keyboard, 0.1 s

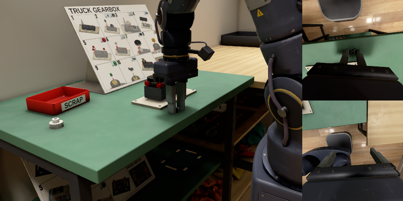R 383 46 946, 0 100 0, 62 0 78, 110. L 56 249 713, 0 100 0, -75 0 -66, 23. Camera 263, -1 31 95, 100 3 0

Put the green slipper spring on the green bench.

L> r5
